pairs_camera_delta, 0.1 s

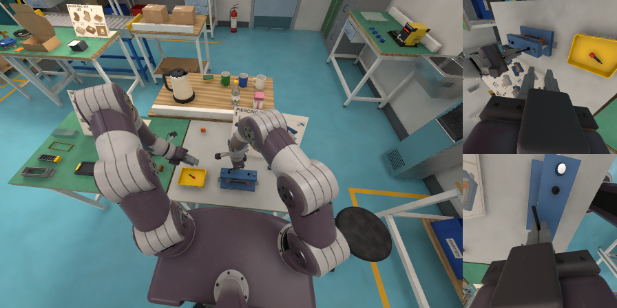R 26 74 866, 1 53 85, 25 82 -51, 6. L -178 39 777, 63 39 67, -76 13 64, 24. Base. Camera 913, 0 -54 -84

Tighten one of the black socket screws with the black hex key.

R: position x=+2 y=+13 z=-7 rotation rx=-1.1 ry=+5.1 rz=+8.0 grip=-6 | L: position x=+0 y=+1 z=-1 rotation rx=+0.1 ry=+0.0 rz=+0.0 | base forward=+0 left=+0 turn_left=+0.0
